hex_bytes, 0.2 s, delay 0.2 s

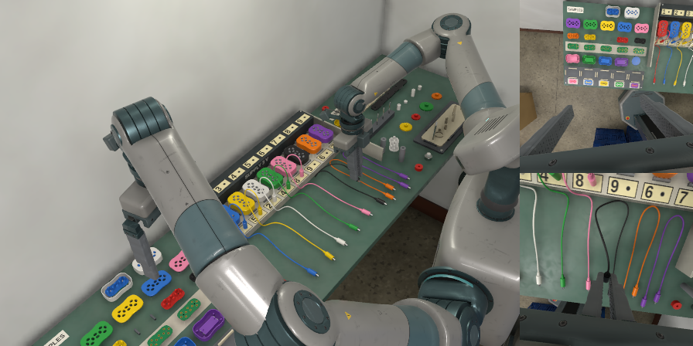R 210 1171 1159, 10 99 -9, 66 0 76, 11. L -196 742 589, 0 100 0, 48 0 88, 128. Base. Camera 1264, -5 70 71, 100 7 0

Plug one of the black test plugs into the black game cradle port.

98B8337ED8169D7810FFF800800800800800800000800800800
